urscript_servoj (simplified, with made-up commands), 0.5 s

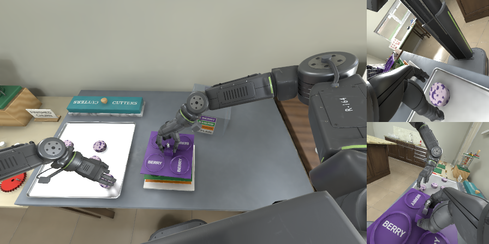R joints 87 39 -116 106 124 -33 -25, 390 -28 148, -42 15 -90, 31 95 1, 22, tips 15 19 105, 20 54 106, 6 54 105, -8 37 47, -18 35 42. L joints 75 60 -113 99 121 -51 -111, 382 229 51, 12 -8 -99, 57 82 0, 75, tips 13 4 104, 20 -83 105, 5 -83 105, -8 -34 55, -18 -32 50. Torso joints 835. Base. Camera 126 -17 656, 58 -14 -80, -24 -97 0
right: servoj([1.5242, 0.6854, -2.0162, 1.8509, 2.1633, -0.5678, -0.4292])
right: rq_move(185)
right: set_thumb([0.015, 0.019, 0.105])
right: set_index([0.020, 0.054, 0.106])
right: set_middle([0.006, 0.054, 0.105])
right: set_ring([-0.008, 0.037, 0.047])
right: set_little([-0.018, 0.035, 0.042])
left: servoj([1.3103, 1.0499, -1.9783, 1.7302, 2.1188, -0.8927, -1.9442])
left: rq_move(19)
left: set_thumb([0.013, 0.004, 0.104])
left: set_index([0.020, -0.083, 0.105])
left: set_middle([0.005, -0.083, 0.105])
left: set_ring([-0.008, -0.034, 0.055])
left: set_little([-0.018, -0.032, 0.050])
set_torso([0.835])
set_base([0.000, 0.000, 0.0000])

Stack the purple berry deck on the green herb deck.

right: servoj([1.5058, 0.6694, -2.0078, 1.8263, 2.1637, -0.5901, -0.4537])
right: rq_move(233)
right: set_thumb([0.017, 0.050, 0.093])
right: set_index([0.018, 0.038, 0.100])
right: set_middle([0.004, 0.040, 0.099])
right: set_ring([-0.009, 0.037, 0.047])
left: set_ring([-0.008, -0.034, 0.054])
left: set_little([-0.017, -0.033, 0.050])
set_base([0.000, 0.000, -0.0001])
